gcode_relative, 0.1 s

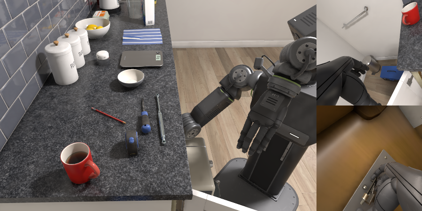R 682 -288 330, 28 96 -8, 95 -29 -11, 43, tips 13 2 98, 12 78 99, 5 37 62, -8 34 56, -18 33 50. L 467 -4 729, 0 0 -100, -100 0 0, 81, tips 13 10 103, 18 -89 104, 3 -90 105, -11 -90 102, -24 -88 86. Camera 893 98 1133, -55 -53 -64, -69 72 0

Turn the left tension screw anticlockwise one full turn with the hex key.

T1 G91 G1 X0.1 Y0.0 Z-1.0 A0.0 B0.0 C0.0 S42.3
